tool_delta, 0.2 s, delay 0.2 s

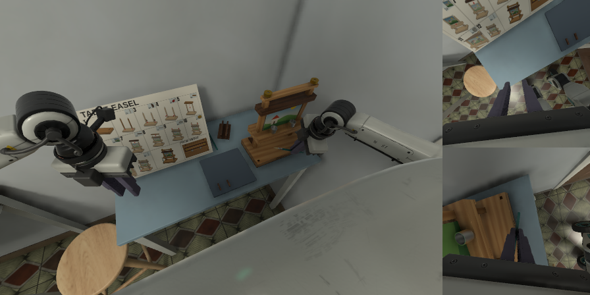R 296 545 403, -3 96 27, -1 27 -96, 7. L -248 426 180, 0 100 0, 100 0 1, 30. Base. Head -23 53. Camera 1352, 0 80 61, 100 0 0

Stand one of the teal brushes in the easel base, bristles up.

R511480473514482527494 L500500500500500500500 B500500500
